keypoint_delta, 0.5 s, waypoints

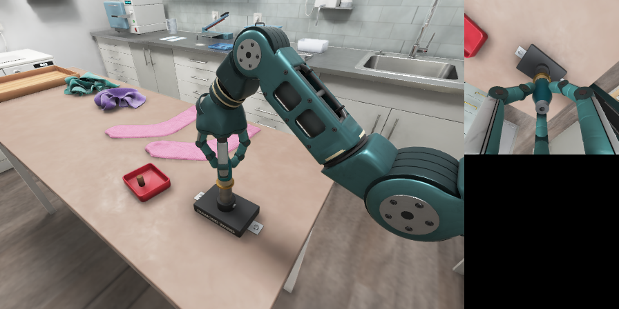R -22 307 375, 0 100 0, 88 0 -47, 25, tips 0 -20 152, 19 11 152, -18 10 152. Base. Camera 460, -1 60 80, 100 2 0

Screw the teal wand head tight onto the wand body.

R501500499492499499507500502t500496501i503502500m497502501 B500500500
